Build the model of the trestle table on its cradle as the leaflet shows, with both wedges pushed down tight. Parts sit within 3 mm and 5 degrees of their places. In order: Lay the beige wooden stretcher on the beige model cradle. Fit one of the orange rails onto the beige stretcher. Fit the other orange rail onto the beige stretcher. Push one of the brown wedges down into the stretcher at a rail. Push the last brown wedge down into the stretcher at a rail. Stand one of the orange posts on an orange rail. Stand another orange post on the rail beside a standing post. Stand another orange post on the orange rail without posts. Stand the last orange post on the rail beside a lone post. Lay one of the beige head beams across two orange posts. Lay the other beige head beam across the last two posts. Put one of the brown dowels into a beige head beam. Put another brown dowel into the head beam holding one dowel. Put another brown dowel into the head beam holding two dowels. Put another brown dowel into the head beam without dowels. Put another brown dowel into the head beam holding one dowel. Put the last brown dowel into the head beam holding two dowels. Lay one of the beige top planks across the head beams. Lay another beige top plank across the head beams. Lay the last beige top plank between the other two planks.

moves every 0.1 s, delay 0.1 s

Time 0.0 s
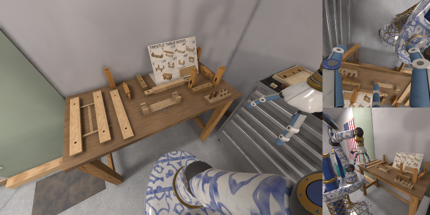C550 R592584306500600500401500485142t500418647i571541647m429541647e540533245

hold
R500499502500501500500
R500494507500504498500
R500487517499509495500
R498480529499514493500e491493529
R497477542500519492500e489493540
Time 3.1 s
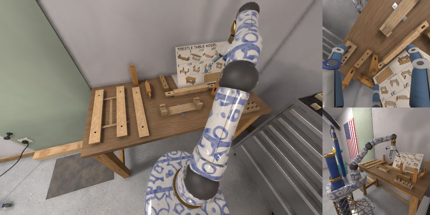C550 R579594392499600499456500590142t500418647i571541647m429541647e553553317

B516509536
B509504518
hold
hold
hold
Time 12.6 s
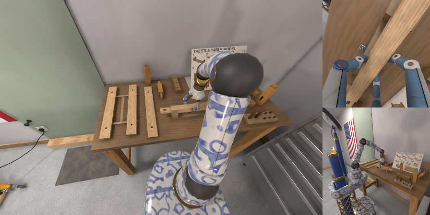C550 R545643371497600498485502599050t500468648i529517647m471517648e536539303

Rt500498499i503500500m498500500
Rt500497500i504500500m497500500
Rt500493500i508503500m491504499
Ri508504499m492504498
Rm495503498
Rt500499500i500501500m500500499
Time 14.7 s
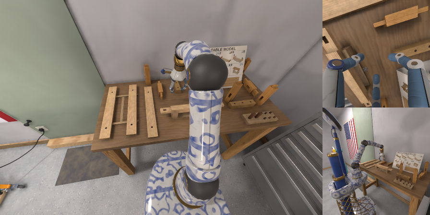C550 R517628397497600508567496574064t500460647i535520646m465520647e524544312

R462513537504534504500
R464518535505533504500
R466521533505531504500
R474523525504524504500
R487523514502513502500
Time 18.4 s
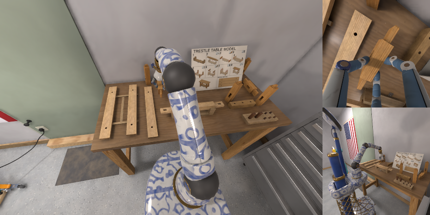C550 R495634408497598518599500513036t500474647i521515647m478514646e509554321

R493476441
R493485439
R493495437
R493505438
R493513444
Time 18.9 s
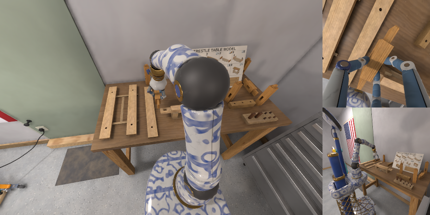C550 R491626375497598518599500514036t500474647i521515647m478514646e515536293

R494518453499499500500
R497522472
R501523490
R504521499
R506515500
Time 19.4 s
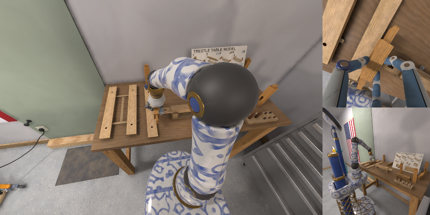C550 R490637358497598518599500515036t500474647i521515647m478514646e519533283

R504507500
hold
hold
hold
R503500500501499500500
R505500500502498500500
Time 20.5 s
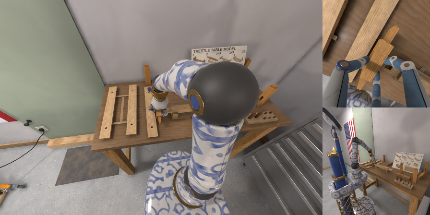C550 R493640358496598520599501517036t500474647i521515647m478514646e520533284

R503500501
R502500501
R501499500
hold
hold
R504500500500500499500
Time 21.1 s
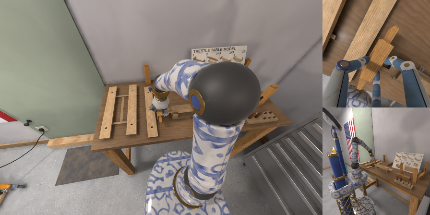C550 R495640359496598520599501517036t500474647i521515647m478514646e520533284

R507500501
R508499501
R508499501
hold
hold
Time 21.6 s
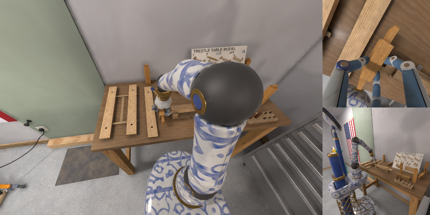C550 R498640359496598520599500517036t500474647i521515647m478514646e521532283

hold
R500500500t500502500i501499500m500500501
Rt500499500i499500500m501500500
Ri501500500m499500500
Rt500499500i501500500m498500500
Rt500499500i502500500m497500500
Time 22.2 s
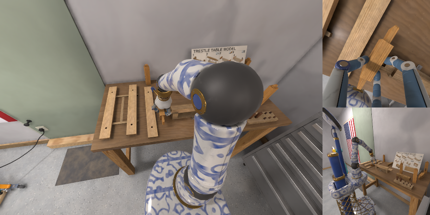C550 R498640359497598520599500517038t500472647i521516647m478515646e521532283

R501500500499500500500t500498500i503501500m497501500
R503499503494501499500t500491499i510503500m491504500
R504497506489502498500t500489499i512504499m489505500
R506497507488502498500m492504500
R508498506489501499500i505502500m496501500
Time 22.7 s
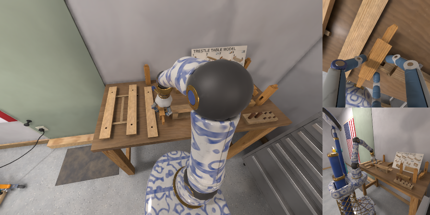C550 R499640360498599511599500516055t500464647i530519647m469519646e519534287

R511499504493501499500t500499500i502500500m499500500
R513500503
R514499502
R514499502
R514500502
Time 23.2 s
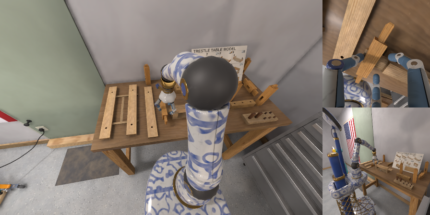C550 R505639362500600500599500514064t500459646i535520646m466520646e518535293

R514500502
R513500502
R511500501
R509500501
R507500501
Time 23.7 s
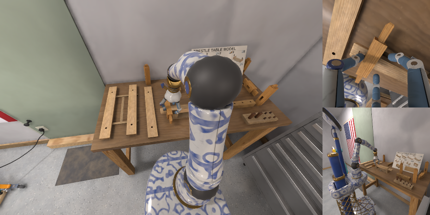C550 R512639363500600500599500514064t500459647i535520646m466520646e520535293

Rt500502500
hold
hold
R498493500t500503500
R496485500500498500500
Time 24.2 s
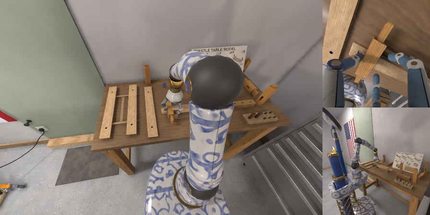C550 R514639363500600500599500514064t500459647i535520646m466520646e520535293

R502479504500491500500
R510475510500483500500t500500499
R517474515499476500500t500499500
R520474518499470500500
R522474519500468500500
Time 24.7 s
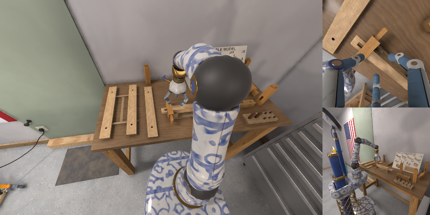C550 R518626368499600500590501543063t500460646i535520646m466520646e522534292

R523474519500467499500
R522474519500467499500
R521474519500468500500
R521476518500469500500
R519478516500472500500
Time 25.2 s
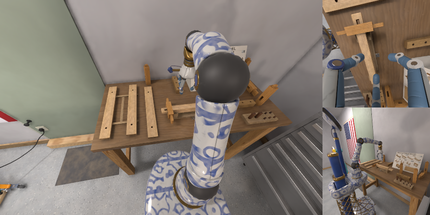C550 R530611379499600500547500588063t500460647i535520646m466520646e525536298

R514484513500479499500
R509490508500486499500
R504495504500493500500
hold
hold
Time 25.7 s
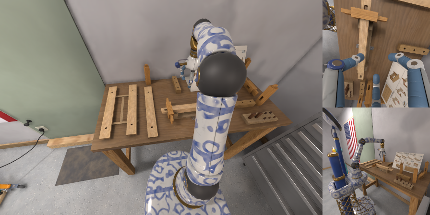C550 R536605384499600500520500598063t500460647i535520646m466520646e528539303

R500500500
hold
B500496500
B500490500
B500483501
B500476501
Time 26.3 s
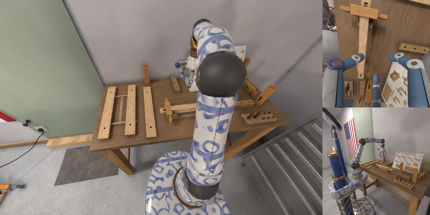C550 R536605384499600500520500598063t500460647i535520646m466520646e527539303

B500469500
B500463500
B500457501
B499453501
B499449501
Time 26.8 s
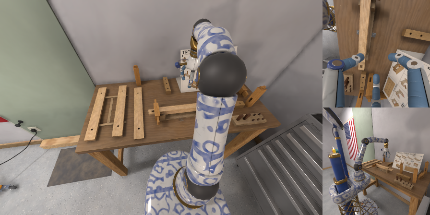C550 R536605384499600500520500598063t500460647i535520646m466520646e525539303

B500446501
B500443501
B500442501
B500442501
B499443501
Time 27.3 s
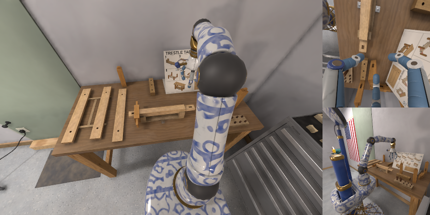C550 R536605384499600500520500598063t500460647i535520646m466520646e524539303

B499444501
B500447501
B500450501
B500454501
B500459501
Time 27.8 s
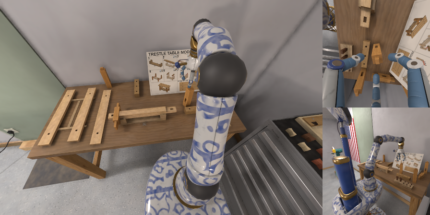C550 R536605384499600500520500598063t500460647i535520646m466520646e525539303

B499465501
B499472501
B500479500
B500485500
B500492500
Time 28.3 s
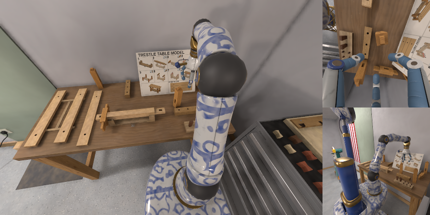C550 R536605384499600500520500598063t500460647i535520646m466520646e527539303

hold
hold
hold
hold
hold
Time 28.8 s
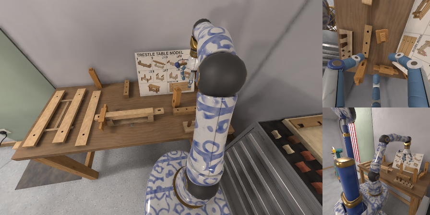C550 R536605384499600500520500598063t500460647i535520646m466520646e528539303

R501501501500499500500
R505505504500493500500
R510510508500486500500
R514515511500480500500
R517518514500476500500
R518519515500474500500
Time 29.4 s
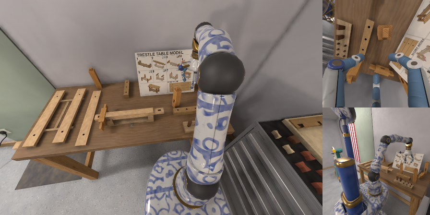C550 R540609387499600500501500600063t500460647i535520646m466520646e529541307

R518519515501474500500
R518518515501474500500
R518518515500474499500
R518519515500474499500
R518519514501474500500
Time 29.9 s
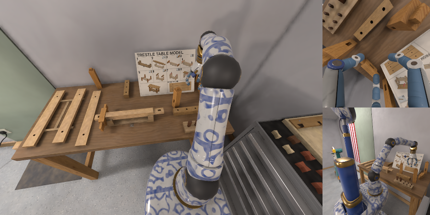C550 R550620396499600499452500588063t500460647i535520646m466520646e535547317

R518518514501474500500
R518519515501474500500
R518519515500474500500
R518519515500474500500
R518519515501474499500
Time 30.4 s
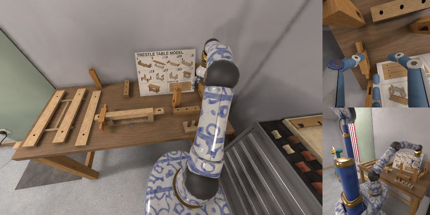C550 R560630404499600499415500553063t500460647i535520646m466520646e543556326

R518519515501474499500
R517518514501474500500
R517518514501476500500
R514514511500481500500
R509510508500487500500
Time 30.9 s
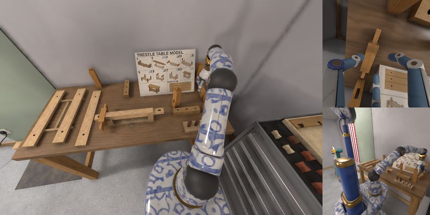C550 R570641412500600500400500506063t500460647i535520646m466520646e550568334

R505505504501493499500
hold
hold
hold
R499506500
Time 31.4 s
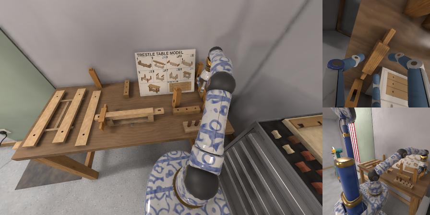C550 R572644414500600500400500493063t500460647i535520646m466520646e552572336

R499511500500500501500
R499513501
R500511501
R499506500
hold
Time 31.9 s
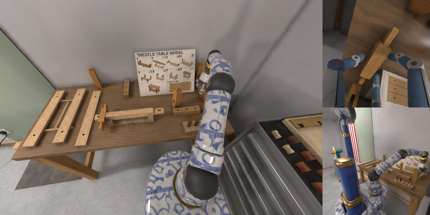C550 R572649415499600500400499493063t500460647i535520646m466520646e552574337

hold
R500500500
Rt500511500i491495500m508495500
Rt500514500m509495500
Rt500514500i491495501m509495501
Rt500508500i494497500m506497500
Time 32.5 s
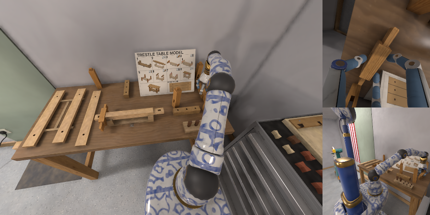C550 R572649415499600500400499494049t500469647i529516646m471517646e552574337

Rt500509499i494496500m506496500
Rt500513498i492494499m507494499
Rt500515496i491492498m508492498
Rt500517493i491490496m508489496
Rt500518491i493488495m507487495
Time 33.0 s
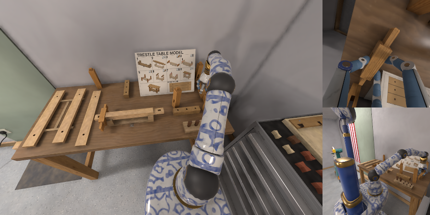C550 R572649415499600500400499494037t500475649i522516648m477516648e552574337

Ri497487495m505486495
hold
hold
hold
R500488500
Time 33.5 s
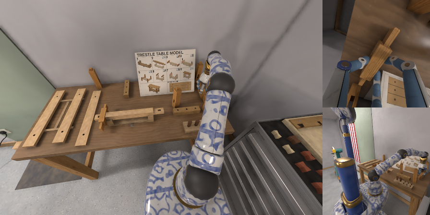C550 R572649415499600500400499494036t500475647i522515646m478515647e552574337

R500475500
R498462498
R495452496
R483453488
R471459480
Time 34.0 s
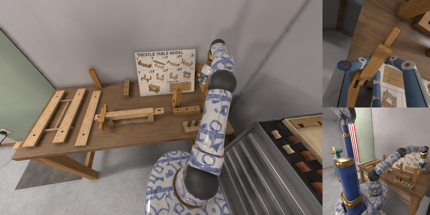C550 R570631413499600501400499494036t500475647i522515646m478515647e551570335

R462468472500501501500
R459477466
R464485459
R471492454
R480497451
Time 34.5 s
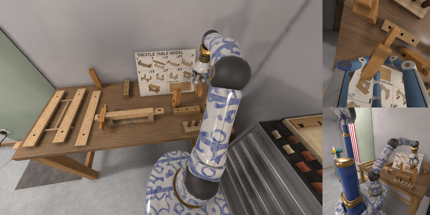C550 R550618395499600501400499494036t500475647i522515646m478515647e542548316

R485501450
R490503451
R494504456
R496504466
R498504477
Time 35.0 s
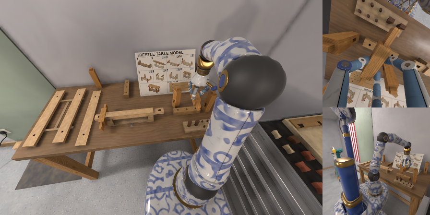C550 R544619369499600501400499494036t500475647i522515646m478515647e536535293

R500502489
R500500497
hold
hold
hold
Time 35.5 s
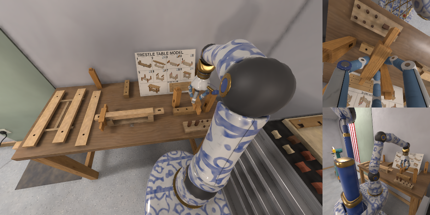C550 R544620365499600501400499494036t500475647i522515646m478515647e535533288

B497504500
B492510499
B487517499
B482524499
B479529499
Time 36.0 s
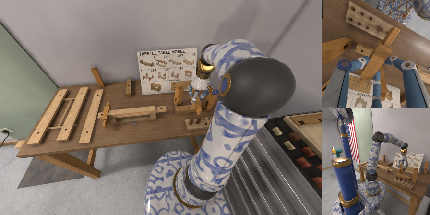C550 R544620365499600500400499494036t500475647i522515646m478515647e536533289

B477531499
B475533498
B476532498
B478529499
B481525499
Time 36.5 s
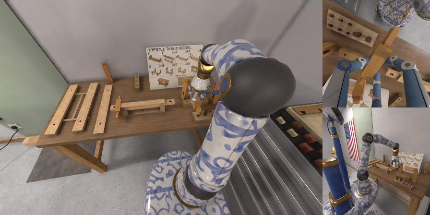C550 R544620365499600500400499494036t500475647i522515646m478515647e536533289

B485520499
B491513500
B496506500
hold
hold
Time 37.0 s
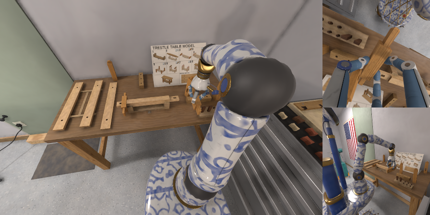C550 R544620365499600500400499494036t500475647i522515646m478515647e535533288

hold
hold
hold
R496505509500499500500
R491511518500498500500
R489514524500498500500
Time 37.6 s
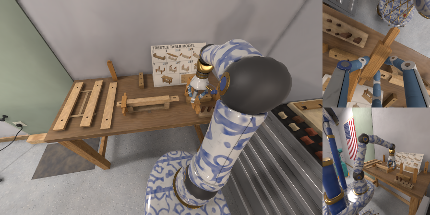C550 R543621368499600500400499493036t500475647i522515646m478515647e535534290

R488514524500498500500
R488515524501498500500
R488515525501497499500
R488514525500497499500
R488515524500498500500
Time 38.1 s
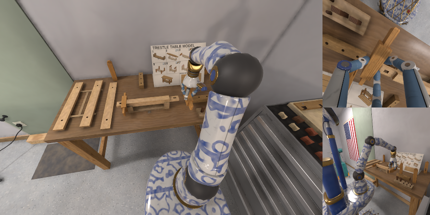C550 R536630381500600500401500488036t500475647i522515646m478515647e536539303

R489516521501498500500
R489516517501498500500
R490515509
R493513503
R497507500
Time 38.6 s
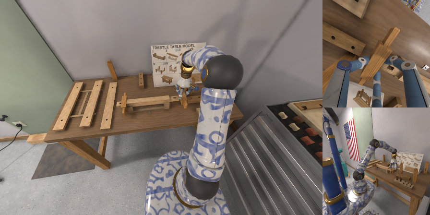C550 R530639390500600499401499486036t500475647i522515646m478515647e535546314

hold
R500500499
hold
hold
R498499499501500499500
